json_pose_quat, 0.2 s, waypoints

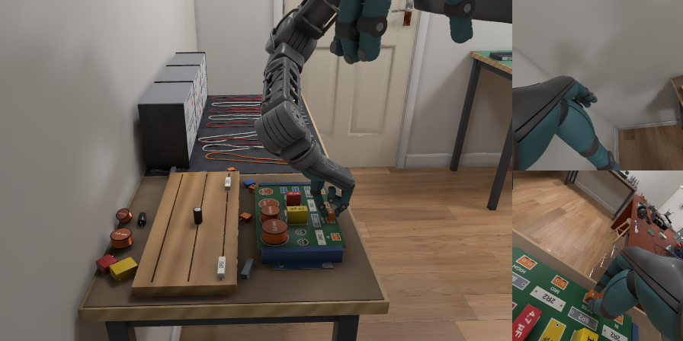R 254 -93 48, -2 -1 -100, -91 41 1, 2, tips 15 35 124, 16 59 125, 7 45 62, -10 43 56. L 449 242 459, 0 0 -100, -100 0 0, 96, tips 15 12 123, 21 -106 124, 4 -106 125, -13 -107 122. Base. Camera 702 497 514, -38 -81 -45, -90 43 -1
{"right": {"position": [0.254, -0.093, 0.048], "rotation": [0.009, 0.542, -0.840, -0.002], "gripper": 0.002, "thumb": [0.015, 0.035, 0.124], "index": [0.016, 0.059, 0.125], "middle": [0.007, 0.045, 0.062], "ring": [-0.010, 0.043, 0.056]}, "left": {"position": [0.449, 0.242, 0.459], "rotation": [0.000, 0.707, -0.707, 0.000], "gripper": 0.096, "thumb": [0.015, 0.012, 0.123], "index": [0.021, -0.106, 0.124], "middle": [0.004, -0.106, 0.125], "ring": [-0.013, -0.107, 0.122]}, "base": [0.000, 0.000, 0.000]}

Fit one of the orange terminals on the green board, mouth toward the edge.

{"right": {"position": [0.254, -0.093, 0.046], "gripper": 0.000, "thumb": [0.016, 0.047, 0.120], "index": [0.018, 0.047, 0.121], "ring": [-0.010, 0.042, 0.056]}}
